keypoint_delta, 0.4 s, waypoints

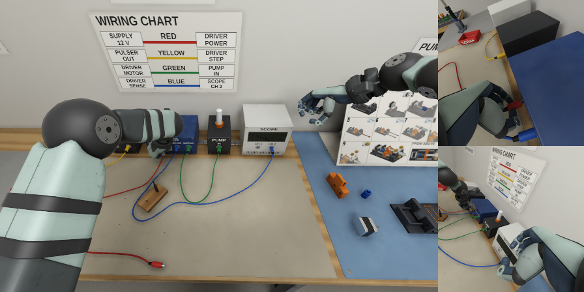R 232 313 407, -39 90 -19, -43 0 90, 12, tips 14 22 91, 14 57 92, 5 37 62, -9 34 55. L -205 530 497, 24 85 46, 91 -36 20, 1, tips 11 -30 90, 15 -48 92, 5 -38 53, -8 -36 47. Base. Head 0 45. Camera 569, 0 71 70, 100 0 0

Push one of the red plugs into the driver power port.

R500500500498500505502500496t500500500i500499500m500500500r500500500 L505498513487503502496500501t508474479i506525477m500501501r500501500 B500500500
